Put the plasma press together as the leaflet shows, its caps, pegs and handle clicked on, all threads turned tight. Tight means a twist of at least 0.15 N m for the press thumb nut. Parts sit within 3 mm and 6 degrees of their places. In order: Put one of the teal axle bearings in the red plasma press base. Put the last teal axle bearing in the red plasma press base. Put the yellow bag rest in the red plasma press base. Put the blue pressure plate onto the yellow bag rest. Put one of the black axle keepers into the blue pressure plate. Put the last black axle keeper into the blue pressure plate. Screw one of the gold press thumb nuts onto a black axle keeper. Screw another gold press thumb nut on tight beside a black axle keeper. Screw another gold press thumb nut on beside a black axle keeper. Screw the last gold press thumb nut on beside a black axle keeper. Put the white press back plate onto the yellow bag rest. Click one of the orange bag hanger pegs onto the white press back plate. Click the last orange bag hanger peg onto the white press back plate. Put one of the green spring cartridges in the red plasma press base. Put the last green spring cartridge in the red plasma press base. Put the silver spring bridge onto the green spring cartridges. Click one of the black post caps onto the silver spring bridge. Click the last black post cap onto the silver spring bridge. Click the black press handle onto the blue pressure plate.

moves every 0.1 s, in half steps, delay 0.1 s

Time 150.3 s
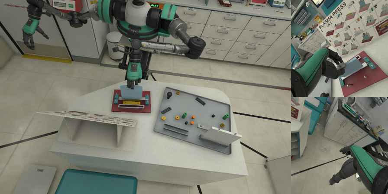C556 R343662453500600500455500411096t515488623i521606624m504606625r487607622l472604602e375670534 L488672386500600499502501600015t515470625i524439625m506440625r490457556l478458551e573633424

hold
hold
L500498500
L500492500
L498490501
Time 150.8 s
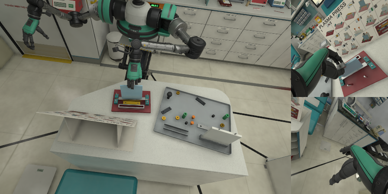C556 R343662453500600500455500411096t515488623i521606624m504606625r487607622l472604602e375670534 L488672386500600500502500600015t515470625i524439625m506440625r490457556l478458551e573633425

L498488501
L498490501
L498494501
L498498501
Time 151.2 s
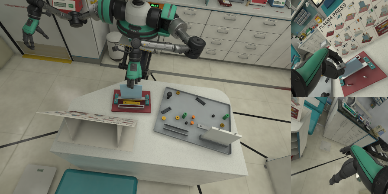C556 R343662453500600500455500411096t515488623i521606624m504606625r487607622l472604602e375670534 L488671386500600500502500600016t515470625i524439625m506440625r490457556l478458551e573632424

L500500500500498500500
L500502500500500500500
L500502500500504500500
L501502502
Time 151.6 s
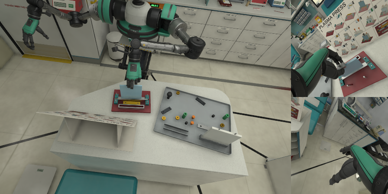C556 R343662453500600500455500411096t515488623i521606624m504606625r487607622l472604602e375670534 L488672386500600500502500600016t515470625i524439625m506440625r490457556l478458551e573632424

L501502502500498500500
L498502501
hold
hold
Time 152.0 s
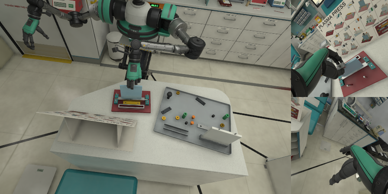C556 R343662453500600500455500411096t515488623i521606624m504606625r487607622l472604602e375670534 L488673386500600500502500600015t515470625i524439625m506440625r490457556l478458551e573633424

Lt500491498i500502500m500506498
L498496501t500497499i500501500m500502499
Lt500501500i500499500m500499500
L498496501t500501500i500499500m500499500
L501490502t500501500i500498500m500498500
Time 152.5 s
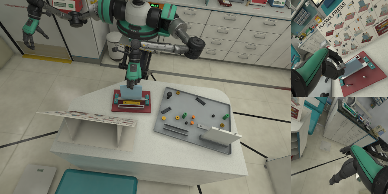C556 R343662453500600500455500411096t515488623i521606624m504606625r487607622l472604602e375670534 L488672386500600500502500600018t514471625i524438625m506439625r490457556l478458551e573633424

L501484502t500502500i500497500m500498500
L502472499t500505500i500494500m500494500r500501501l500501501
L502464499t501505500i500494500m500493500r500501502
L500470500r500502506l501502505
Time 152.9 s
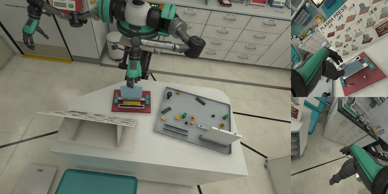C556 R343662453500600500455500411096t515488623i521606624m504606625r487607622l472604602e375670534 L488668386500600500502500600026t514475625i524433625m506434625r490457556l478459551e572632424

L500480500i500498500r500501504l501501504
Lr500501506
Lr500501505l500500502
Lr500502503
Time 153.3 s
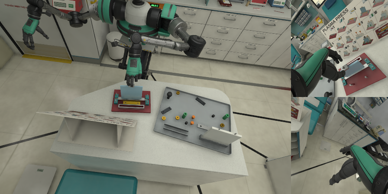C556 R343662453500600500455500411096t515488623i521606624m504606625r487607622l472604602e375670534 L488664386500600500502500600032t515477625i524430626m506430625r490459562l478460555e572630424

Lr500500502l500500502
Lr500500501
Lt500503500i500494501m500504498l501500501
Lt499514501i497483502m499517486
Lt500526501i495474501m499523470l501500501
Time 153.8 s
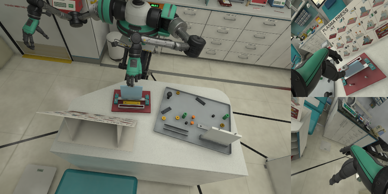C556 R343662453500600500455500411096t515488623i521606624m504606625r487607622l472604602e375670534 L488664386500600500502500600034t515479625i524426626m506433624r490460566l479461558e572630424

Lt501526499i494476498m500520457
Lt501521497i494482496l500500501
Ll500500501
Li498494498m501500494
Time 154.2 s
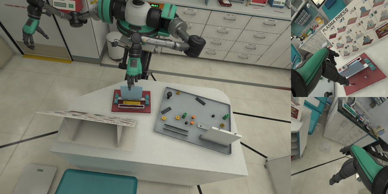C556 R343662453500600500455500411096t515488623i521606624m504606625r487607622l472604602e375670534 L488664386500600500502500600066t515509624i516399625m506457579r490460566l479461559e572630424

Lm501499496
L503498501t500498501i500503501
L513498501500498500500t500492501i500506501m500500499
L524498501500494500500t500493501i500505501
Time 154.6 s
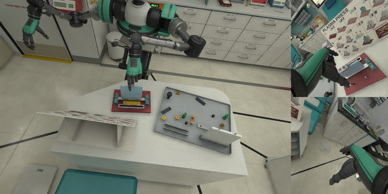C556 R343662453500600500455500411096t515488623i521606624m504606625r487607622l472604602e375670534 L488664386500600500502500600069t515511623i515397625m506456574r490460566l479461559e572630424

L548500499503488498500t500493502i500506501m500500499r500500499
L570506501504484495500t500500501i500503500m499500500r500499500e545500521
L594512500506478494500t500499500i500503500m500500501r500500501e562500531
L608516500506474494500m500500501r500500501e563504537
